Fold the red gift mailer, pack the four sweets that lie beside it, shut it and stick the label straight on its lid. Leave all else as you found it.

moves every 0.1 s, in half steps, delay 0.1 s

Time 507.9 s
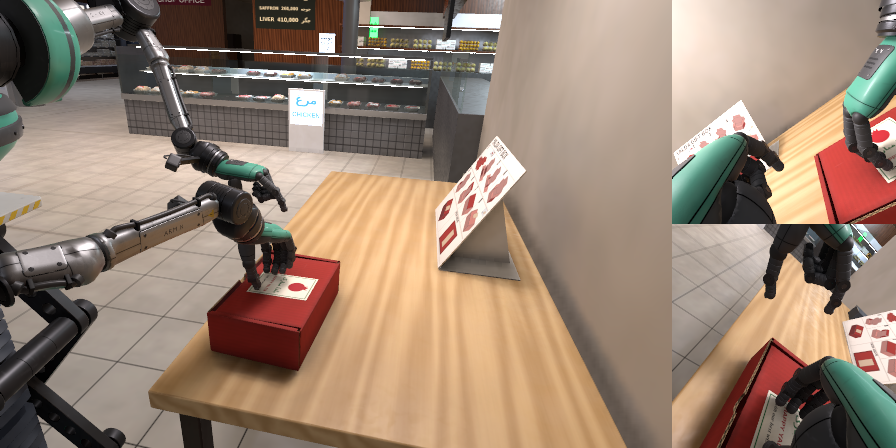C523 R468603418508599506530492595036t516521624i521572625m504572625r487572621l473575609e418550318 L463586454542590489411544515049t515497625i515410625m506457574r490460566l479460559e384489504

R494498501500500500500t498512500i500488500m500488500r500488500l500489500
R496498501t498512500i500488500m500488500r500488500l500488500
Rt499510500i500494500m500495500r500495500
R502504500t499504500i500495500m500495500r500495500l500494500
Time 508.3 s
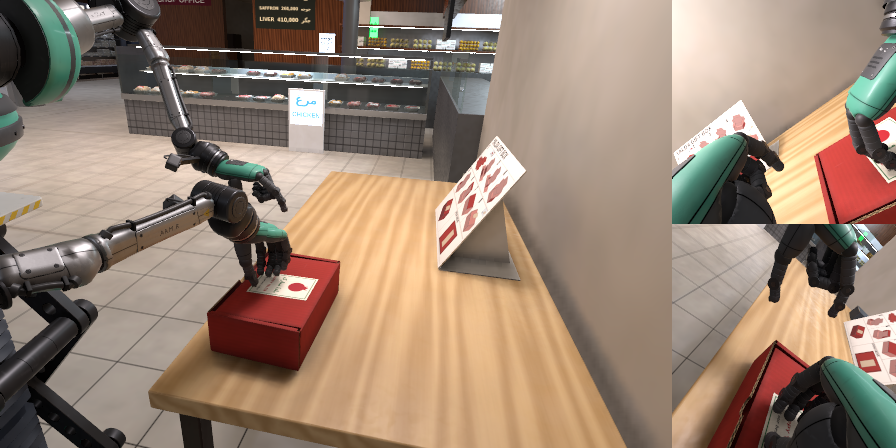C523 R466602418508600506530492595015t516531625i521561626m504561626r487562622l473565609e418551318 L463586454542590489411544515049t515497625i515410625m506457574r490460566l479460559e384489504

R504512499t500500499i500499500m500499500l500497500
R517510495t500507498i500494499m500496499
R537508488t501515495i499491497m500495498
R551506487t501518493i499490496m500494497
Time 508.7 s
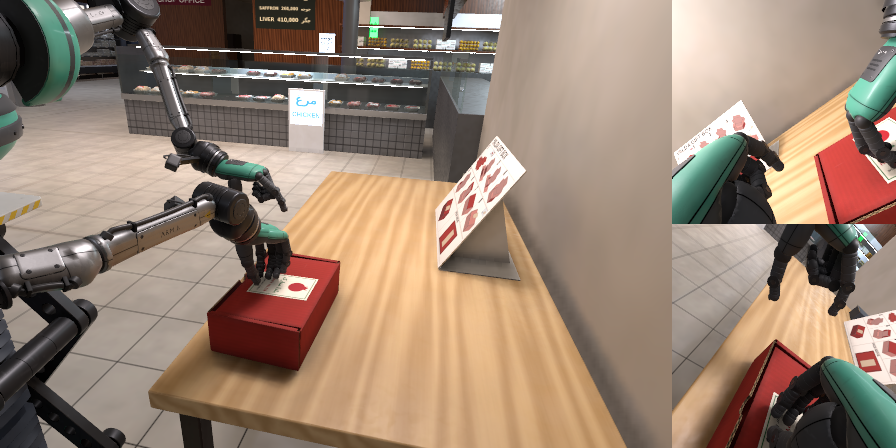C523 R468603418507600506530492595006t516536624i521556625m504557625r487557622l473559609e418551318 L463586454543590489411544515049t515497625i515410625m506457574r490460566l479460559e384489504

R555504486t498495502i500504501m500502501
R553502485t499493503i501503501m500503502 L500500500
R552502483i500503501
R539492487t498494502i500501500
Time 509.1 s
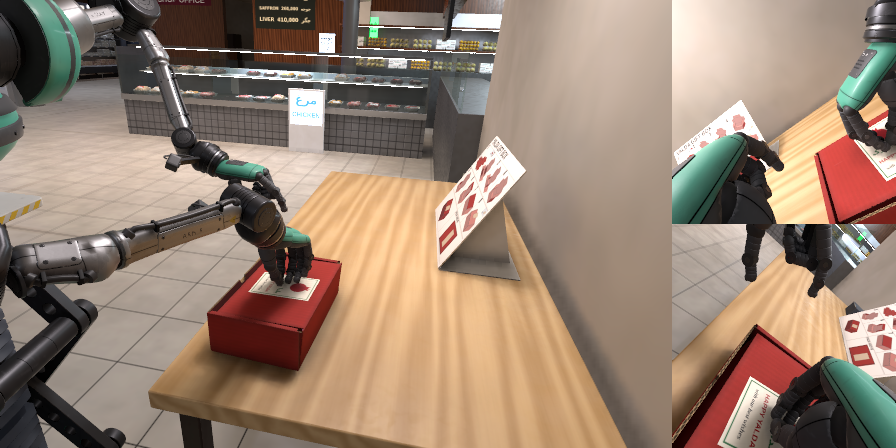C523 R478603415507600507530492595000t517542623i521556625m504556625r487557622l473559609e420548322 L463586454542590489411544515049t515497625i515410625m506457574r490460566l479460559e384489504

R522476492t497493502i500502500m500501500r500501500l500501500
R502458478t498490501i500507500m500507500r500507500l500506500
R484450450t500488500i500512500m500512500r500512500l500507500e502488433
R469448423t500485499i500516500m500515500r500516500l500512500e493490405
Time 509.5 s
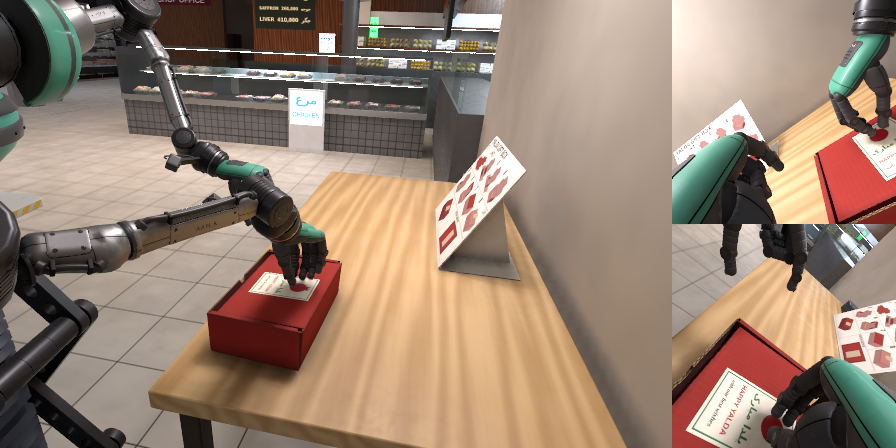C523 R483598412507600506530492595009t515534625i521559625m504558625r487559622l473561609e421546321 L464586455542590489411544515049t515497625i515410625m506457574r490460566l479460559e384489504

R462448406t501484499i500517500m500516500r500517500l500514501e481490393
R459450397t500483500i500517500m500517500r501513500l499520500e471488391
R458450397t500483500i500517500m500516500r501514500l500517499
R469466425i500511500m500512500r500512500
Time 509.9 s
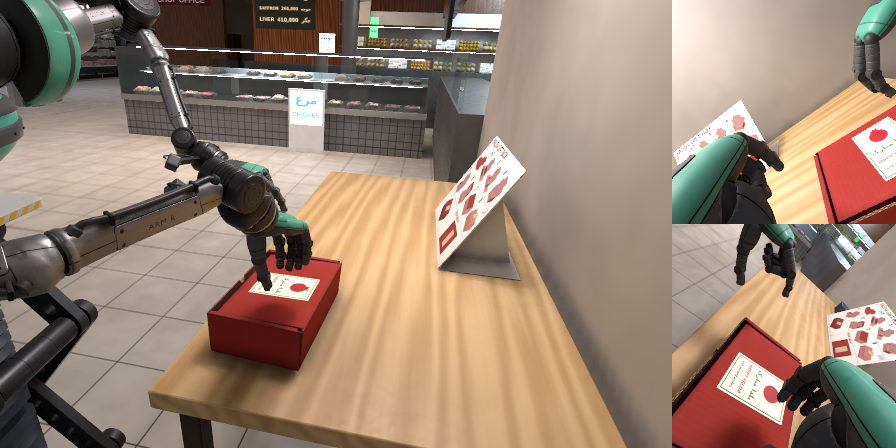C523 R476588394508599507531491595049t515515624i521580625m504579626r487579622l472580611e418544299 L463586454542590489411544515049t515497625i515410625m506457574r490460566l479460559e384489504

R486484467l501505498
Rl500503499
hold
hold
